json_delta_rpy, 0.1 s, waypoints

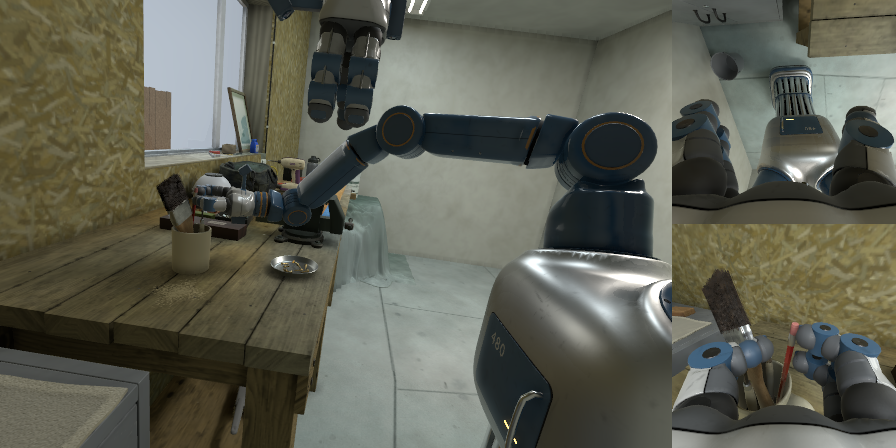R 758 -301 155, 92 39 3, 39 -92 -3, 18, tips 0 -21 108, 15 20 110, -16 20 110. L 444 59 355, 0 0 -100, 0 -100 0, 115, tips 0 72 116, 15 -71 117, -15 -71 117. Camera 422 424 325, 4 -97 -24, -99 -7 13

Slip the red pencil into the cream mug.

{"right": {"position": {"x": -37.7, "y": -15.5, "z": 19.0}, "rotation": {"roll": 0.1, "pitch": 0.0, "yaw": 0.0}, "grip": 0.18, "thumb": {"thumb_x": 0.0, "thumb_y": -2.6, "thumb_z": 0.0}, "index": {"index_x": 0.0, "index_y": 2.6, "index_z": 0.0}, "middle": {"middle_x": 0.0, "middle_y": 2.6, "middle_z": 0.0}}, "left": {"position": {"x": -0.5, "y": -0.3, "z": 0.0}}}
